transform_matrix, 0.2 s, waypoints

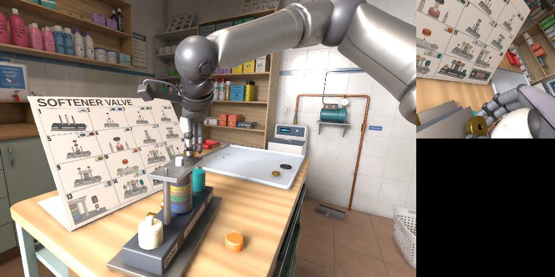R 489 -166 155, 0 0 -100, 57 -82 0, 19, tips 12 23 104, 17 55 105, 3 54 105, -11 49 102. Base. Camera 229 191 271, 50 -84 -19, -86 -52 3
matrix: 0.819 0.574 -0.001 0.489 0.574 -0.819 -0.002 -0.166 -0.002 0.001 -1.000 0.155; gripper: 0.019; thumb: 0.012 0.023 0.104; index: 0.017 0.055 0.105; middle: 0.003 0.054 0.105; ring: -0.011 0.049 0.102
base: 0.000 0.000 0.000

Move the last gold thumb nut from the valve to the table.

matrix: 0.374 0.927 0.000 0.489 0.927 -0.374 -0.001 -0.167 -0.001 0.000 -1.000 0.156; gripper: 0.004; thumb: 0.013 0.037 0.101; index: 0.017 0.047 0.103; middle: 0.003 0.051 0.104
